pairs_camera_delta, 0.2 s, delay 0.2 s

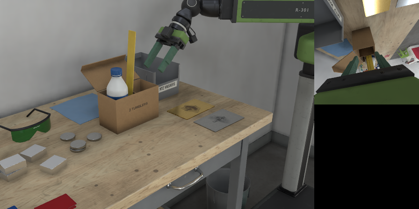R -9 -134 1317, -51 84 -16, 69 29 -66, 60. Camera 593, 0 -91 -41

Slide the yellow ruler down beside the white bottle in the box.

position x=+8 y=-2 z=+8 rotation rx=+0.1 ry=+0.1 rz=-0.2
